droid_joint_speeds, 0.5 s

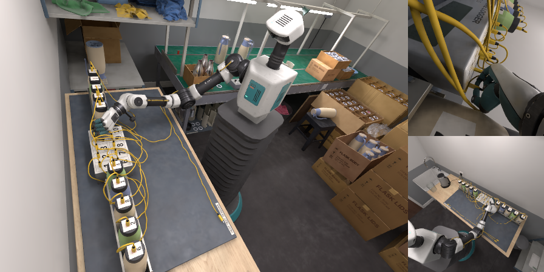R joints 33 25 71 53 -38 -106, 699 -417 121, 82 -43 -39, 47 88 3, 0, tips 16 38 106, 18 57 109, 6 45 63, -10 43 56, -22 42 51. Torso joints 427. Base. Camera 952 340 870, -62 -39 -68, -67 71 21

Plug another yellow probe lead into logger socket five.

[0.00, 0.00, 0.04, -0.04, -0.03, 0.06, 1.00, -0.007, -0.053, 0.034, -0.010, 0.052, 0.034, 0.000, -0.001, 0.018, 0.000, -0.004, 0.017, 0.000, -0.003, 0.011, 0.000, 0.000, 0.000, 0.000]
